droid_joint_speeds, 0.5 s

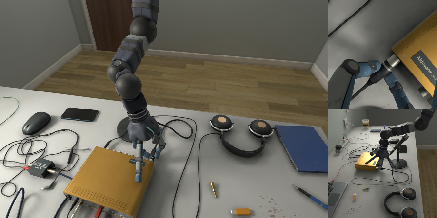R joints 63 13 69 -49 -68 132, 282 -280 31, 31 2 -95, -80 -53 -27, 12, tips 0 -14 147, 114 1 130, 0 14 146, -117 0 127. Torso joints 561. Base. Camera 591 -524 570, -55 53 -65, 69 72 0

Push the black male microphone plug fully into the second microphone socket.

[0.14, 0.11, -0.16, -0.21, -0.04, -0.17, 1.00, 0.000, 0.000, 0.000, 0.000, 0.000, 0.000, 0.000, 0.000, 0.000, 0.000, 0.000, 0.000, 0.000, 0.000, 0.000, 0.000]
